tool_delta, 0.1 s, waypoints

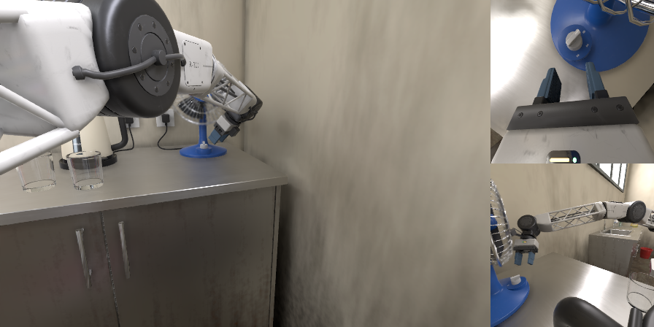R -110 166 956, -60 75 29, 43 0 90, 44. Camera 1163, 0 27 96, 100 -1 0

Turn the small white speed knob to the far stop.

R519509537509518492500
